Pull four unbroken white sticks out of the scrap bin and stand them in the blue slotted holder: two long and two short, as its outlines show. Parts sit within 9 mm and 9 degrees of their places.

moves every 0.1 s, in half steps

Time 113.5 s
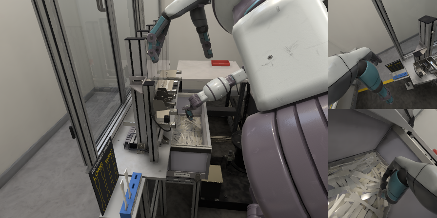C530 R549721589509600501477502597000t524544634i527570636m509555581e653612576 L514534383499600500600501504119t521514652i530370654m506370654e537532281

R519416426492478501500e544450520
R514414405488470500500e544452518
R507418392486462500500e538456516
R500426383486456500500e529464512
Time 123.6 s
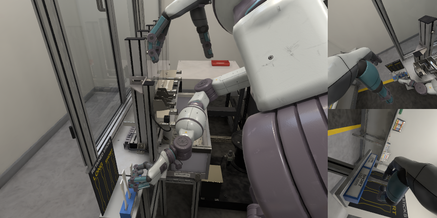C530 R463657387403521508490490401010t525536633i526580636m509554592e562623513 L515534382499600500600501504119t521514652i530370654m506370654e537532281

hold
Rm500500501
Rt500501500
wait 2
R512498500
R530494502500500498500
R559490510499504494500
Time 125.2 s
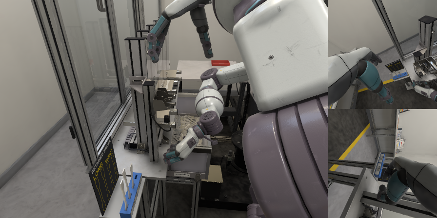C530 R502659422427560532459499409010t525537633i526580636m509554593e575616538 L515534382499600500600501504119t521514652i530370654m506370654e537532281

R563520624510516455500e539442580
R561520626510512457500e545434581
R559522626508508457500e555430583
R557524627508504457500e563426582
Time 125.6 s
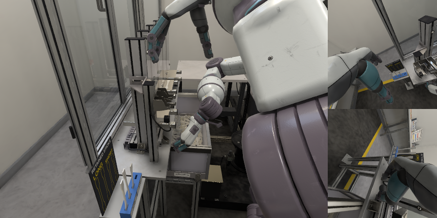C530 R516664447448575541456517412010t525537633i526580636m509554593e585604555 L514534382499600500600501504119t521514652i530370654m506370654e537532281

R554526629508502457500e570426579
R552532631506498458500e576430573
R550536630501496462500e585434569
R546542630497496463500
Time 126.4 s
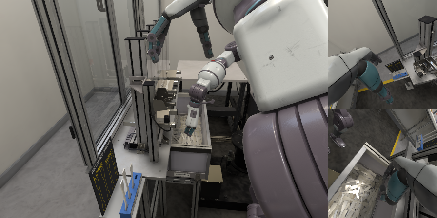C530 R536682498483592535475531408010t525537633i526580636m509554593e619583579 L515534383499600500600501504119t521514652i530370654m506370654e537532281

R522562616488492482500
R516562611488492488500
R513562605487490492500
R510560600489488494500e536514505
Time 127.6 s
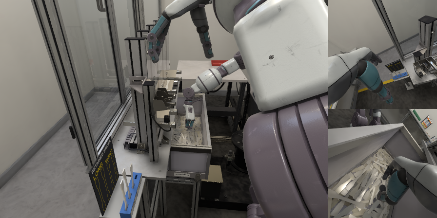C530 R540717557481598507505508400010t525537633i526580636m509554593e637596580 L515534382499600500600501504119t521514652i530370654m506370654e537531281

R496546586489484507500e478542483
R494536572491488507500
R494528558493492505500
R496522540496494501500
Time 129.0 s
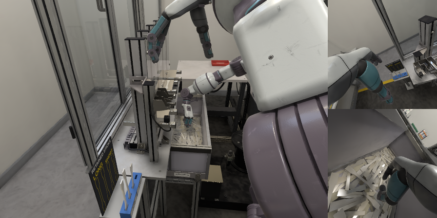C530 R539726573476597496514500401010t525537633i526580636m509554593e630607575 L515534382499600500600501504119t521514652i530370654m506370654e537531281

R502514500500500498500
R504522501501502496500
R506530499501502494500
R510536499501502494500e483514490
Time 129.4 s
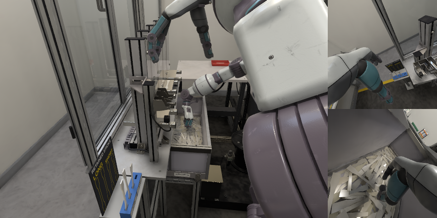C530 R540729573478597497513500401010t525537633i526580636m509554593e628610574 L515534382499600500600501504119t521514652i530370654m506370654e537531281

R510538499501502494500
R508540501503504494500
R508540499503504494500
R508536501501502494500
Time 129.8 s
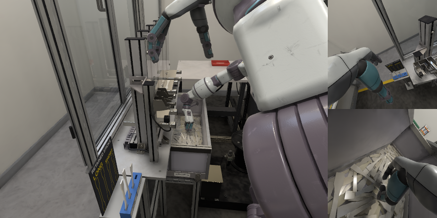C530 R542738573482598498511500401010t525537633i526580636m509554593e625614571 L515534382499600500600501504119t521514652i530370654m506370654e537531281

R506532501
R502526500
R502520500
R500512500
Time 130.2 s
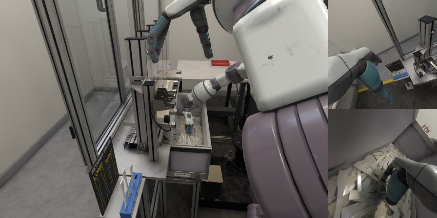C530 R543743573484599498511499401010t525537633i526580636m509554593e622618568 L514534383499600500600501504119t521514652i530370654m506370654e537531281

R500506500i500499500
hold
hold
hold
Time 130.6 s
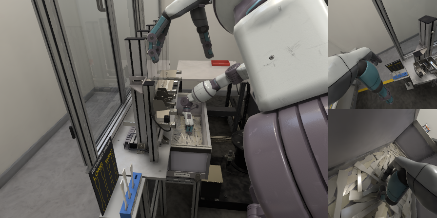C530 R543744573484599498511499401009t525537633i526579635m509554593e622619568 L515534382499600500600501504119t521514652i530370654m506370654e537531281

Rt500501500i500498500
Rt499504500i500495500
hold
Rt500504500i501496501
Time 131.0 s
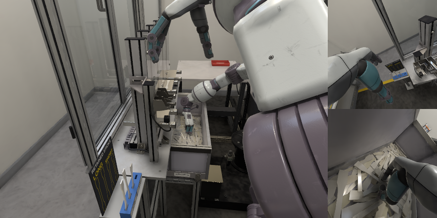C530 R543744573484599498511500401004t524540633i527575635m509554593e622619568 L515534382499600500600501504119t521514652i530370654m506370654e537532281

Rt500503500i500496501
Rt500503500i500496501
Rt500503500i500495500
Rt500501499i500498499m500500499
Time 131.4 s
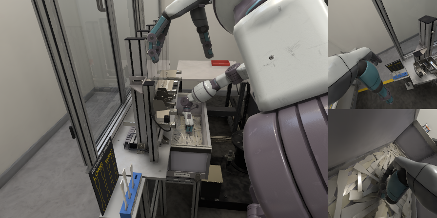C530 R543744573484599498511500401000t524542634i527570636m509554593e622619568 L515534382499600500600501504119t521514652i530370654m506370654e537531281

Rt501502498i501498498m500500496
hold
Rt501504498i501497499m500500496
Rt500504499i500497500m500500496
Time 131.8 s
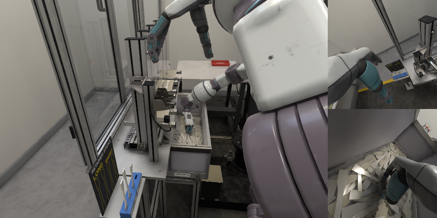C530 R543744573484599498511500401000t524543633i528570634m509554589e622619568 L515534382499600500600501504119t521514652i530370654m506370654e537531281

Rm500500496
R500502500m500500496
Rm500500496
hold
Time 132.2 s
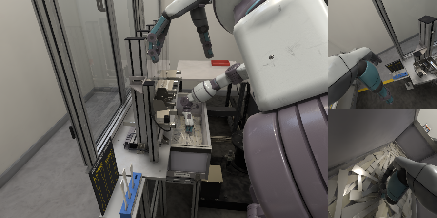C530 R543744573484599498511500401000t524543633i527569635m509554584e622619568 L515534382499600500600501504119t521514652i530370654m506370654e537531281

Rm500501497
hold
R500500500
hold
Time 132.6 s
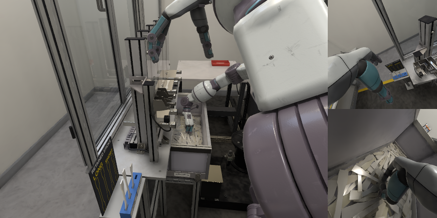C530 R543744573484599498511500401000t524543633i527569635m509555581e622619568 L515534382499600500600501504119t521514652i530370654m506370654e537531281

hold
hold
hold
hold
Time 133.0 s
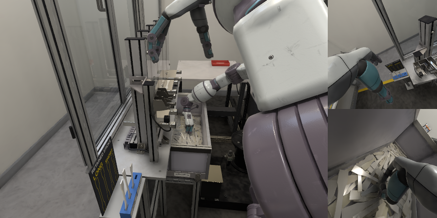C530 R543744573484599498511500401000t524543633i527569635m509555581e622619568 L515534382499600500600501504119t521514652i530370654m506370654e537531281

hold
hold
hold
hold
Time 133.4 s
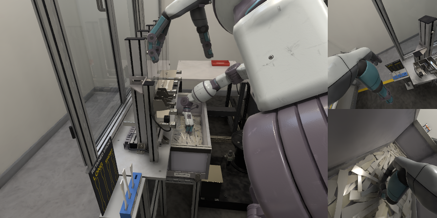C530 R543744573484599498511500401000t524543633i527569635m509555581e622619568 L515534382499600500600501504119t521514652i530370654m506370654e537531281

hold
hold
hold
hold
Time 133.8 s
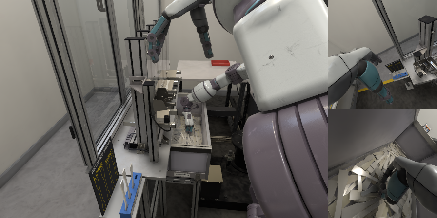C530 R543744573484599498511500401000t524543633i527569635m509555581e622619568 L515534382499600500600501504119t521514652i530370654m506370654e537531281

hold
hold
hold
hold
hold
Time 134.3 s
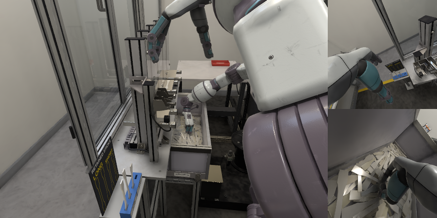C530 R543744573484599498511500401000t524543633i527569635m509555581e622619568 L515534382499600500600501504119t521514652i530370654m506370654e537531281

hold
hold
hold
hold
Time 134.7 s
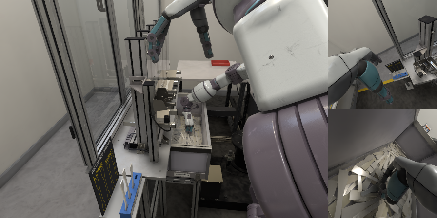C530 R543744573484599498511500401000t524543633i527569635m509555581e622619568 L515534382499600500600501504119t521514652i530370654m506370654e537531281

hold
hold
hold
hold
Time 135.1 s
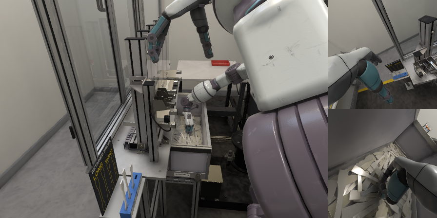C530 R543744573484599498511500401000t524543633i527569635m509555581e622619568 L515534382499600500600501504119t521514652i530370654m506370654e537531281

hold
Rt501504498i500498499
hold
hold
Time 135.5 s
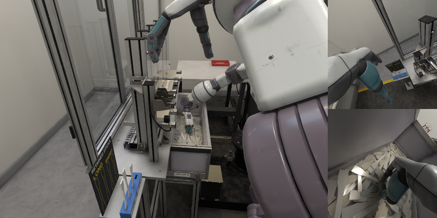C530 R543744573484599498511500401000t524543633i527569635m509555581e622619568 L515534382499600500600501504119t521514652i530370654m506370654e537531281

hold
R500498500
R500496500
R500486500
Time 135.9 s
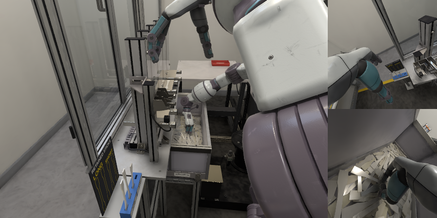C530 R543744573484599498511500401000t524543633i527569635m509555581e623618568 L515534382499600500600501504119t521514652i530370654m506370654e537531281

R500476500t501503499i500499500m500500501
R500462500t501502499m500499502
R500454500m500499503
R500450500
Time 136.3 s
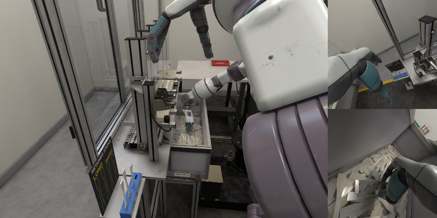C530 R543737573484599498511500401000t525544633i527569635m509555583e626614571 L515534383499600500600501504119t521514652i530370654m506370654e537531281

R498454500t500502499m500500502e516468518
R500466500i500499500e508474513
R500478500
Rm500500501
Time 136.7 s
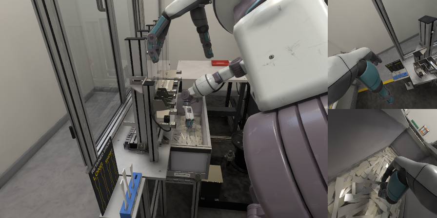C530 R543730573484599498511500401000t524544633i527569635m509555584e629609574 L515533382499600500600501504119t521514652i530370654m506370654e538531281

hold
R500500500i500498499
hold
hold
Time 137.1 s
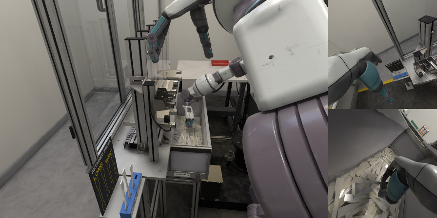C530 R543729573484599498511500401000t524544633i527568635m509554585e629609574 L515534383499600500600501504119t521514652i530370654m506370654e537531281

Rt501502500
hold
hold
Rt499501500i500499500
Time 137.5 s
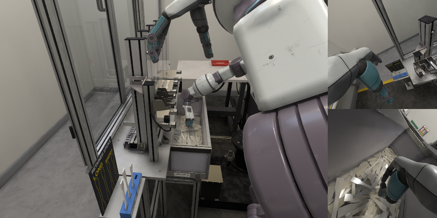C530 R543729573484599498511500401000t525546633i528567635m509554585e629609574 L515534382499600500600501504119t521514652i530370654m506370654e537531281

Rt499501500i500499500
Ri500498500
Rt500502499m500500499
Rt500502499i500498499
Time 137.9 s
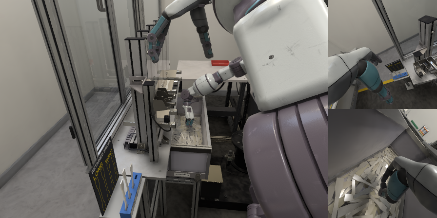C530 R543729573484599498511500401000t524547632i528565635m509554585e629609574 L515534382499600500600501504119t521514652i530370654m506370654e537531281

Rt500503499i500498499m500500498
Rm500501498
R500502500
R500504500t500497500i499504500m500500502
R500508500498500500500t500492501i499510500m500500503
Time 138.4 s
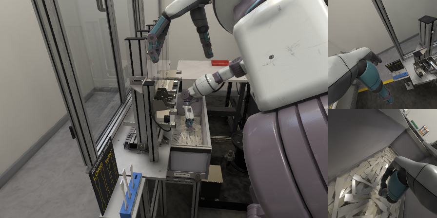C530 R543730573484599498511500401000t524547632i528567635m509555584e629609574 L515534382499600500600501504119t521514652i530370654m506370654e537531281

R500512500t500490501i498512501m500498506
R502518500498500498500i499509501m500499506
R502520502496500497500m500500507
R500522500t500499500
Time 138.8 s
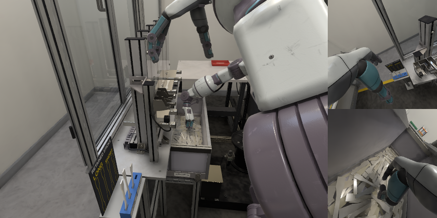C530 R543733573485599495511497401007t524538633i526578636m509554592e627612572 L515534382499600500600501504119t521514652i530370654m506370654e537531281

R500524500496500499500
R500526500496500499500
R502524502496500497500
R502524500
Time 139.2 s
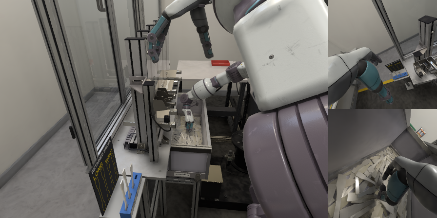C530 R544738573486599493511494401008t524538633i526578636m509555593e623616569 L515534383499600500600501504119t521514652i530370654m506370654e537531281

R502524500498500498500
R500526498498498500500
R500522500
R500518502500500500500
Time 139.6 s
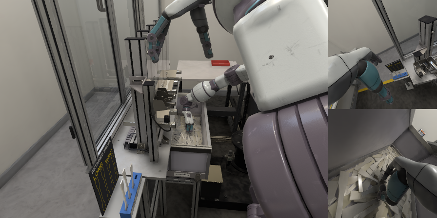C530 R544743573486599491512493401008t524538633i526578636m509555593e620621566 L514534383499600500600501504119t521514652i530370654m506370654e537531281

R500512500
R500508500
hold
hold
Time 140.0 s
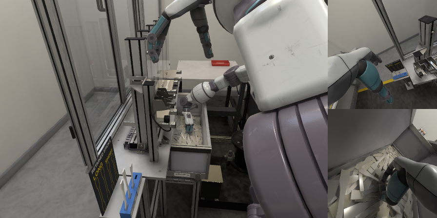C530 R544744573486599491512493401007t524538633i526578635m509555593e619622565 L515534382499600500600501504119t521514652i530370654m506370654e537531281

hold
hold
R500502500
Rt500503501i500497500
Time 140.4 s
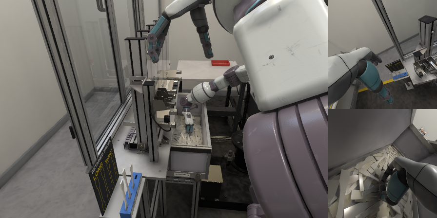C530 R544744573486599491512493401007t524539633i526578635m509555593e619622565 L515534382499600500600501504119t521514652i530370654m506370654e537531281

Rt500505500i500495500
Rt500505500i500495500
Rt500504500i501495500
Ri501495500
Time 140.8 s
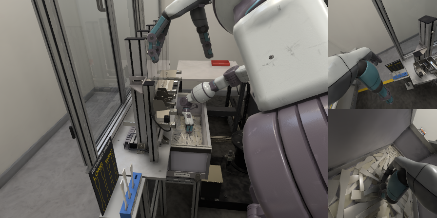C530 R544744573487599491512493401000t524544633i527572636m509555593e619622565 L515534383499600500600501504119t521514652i530370654m506370654e537531281

Rt500503500i501495500
Rt500503500i500495500
Rt501500499i500499499m500500499
R500502500t501502498i501498498m500500496
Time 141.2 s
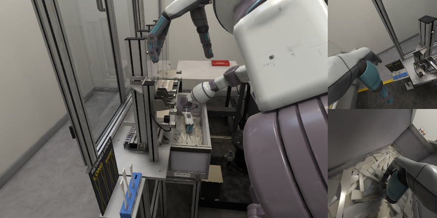C530 R544744573487599491512493401000t524544633i527569636m509555592e619622565 L515534382499600500600501504119t521514652i530370654m506370654e537531281

Ri501498498
Rt500504499i500497499m500500496
R500502500m500500496
Rm500500496
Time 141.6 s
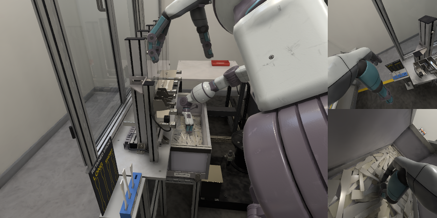C530 R544744573487599491512493401000t524545633i527569635m509555587e619622564 L515534382499600500600501504119t521514652i530370654m506370654e537531281

Rm500500496
hold
Rm500500496
hold
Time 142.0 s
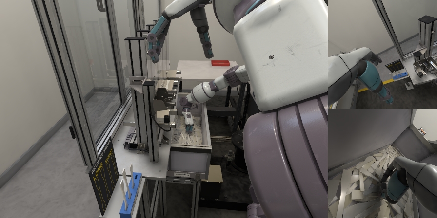C530 R544744573487599491512493401000t524545633i527569635m509555583e619622564 L515534382499600500600501504119t521514652i530370654m506370654e537531281

hold
R500500500
R500498500
R502494500
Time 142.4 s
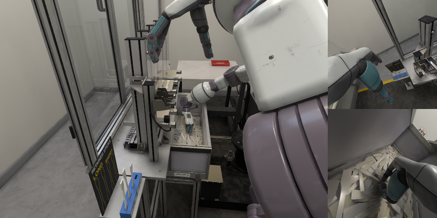C530 R544744573487599491512493401000t524546633i527569636m509555581e619622565 L515534382499600500600501504119t521514652i530370654m506370654e537531281

R502488500
R504478503i501496498
R504470501
R504462501
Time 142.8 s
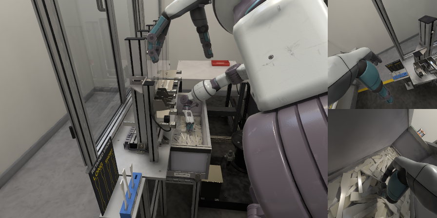C530 R545739573487599492512493401000t524546633i528569636m509555581e622619567 L515534383499600500600501504119t521514652i530370654m506370654e537531281

R502458500
R500456502
R500462500e514472518
R500472500
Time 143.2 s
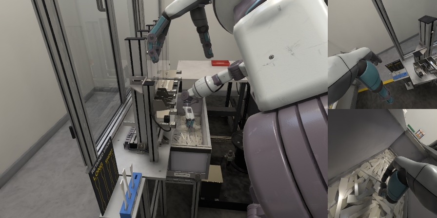C530 R545731573486599492512493401000t524546633i528569636m509555581e627614572 L515534382499600500600501504119t521514652i530370654m506370654e537531281

R500484500
R500492500
hold
hold
hold
